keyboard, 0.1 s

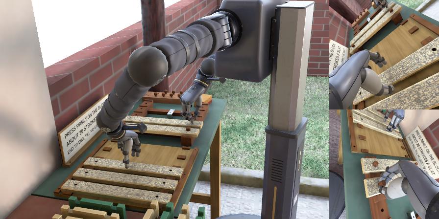R 82 628 1367, 0 100 0, -83 -1 -56, 8, tips 15 35 124, 24 58 125, 5 58 125, -10 43 56, -22 42 51. L -150 646 1092, 0 100 0, -29 0 -96, 61, tips 15 -9 125, 24 -84 125, 6 -85 125, -10 -41 65, -22 -39 60. Base. Camera 691, -2 39 92, 100 5 0

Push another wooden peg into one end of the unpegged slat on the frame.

R> a1 r1 s1 x8 thumb -1 -10 3 index 1 6 2 middle 0 5 2
